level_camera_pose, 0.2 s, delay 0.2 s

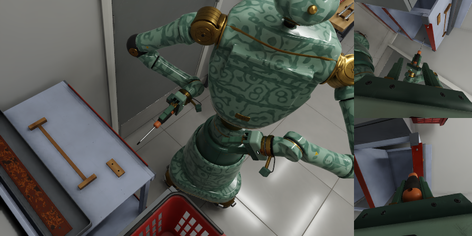R 72 923 637, -62 17 -77, -1 -98 -21, 32. L 295 802 467, -74 60 29, -59 -79 12, 50. Base. Camera 1838, 12 81 57, 99 -14 0
R518731409438517423499402479032 L574700367426560529441421512050 B500500500

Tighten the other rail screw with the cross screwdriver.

R532731394431502427545422455022 L574701367426560529441421512050
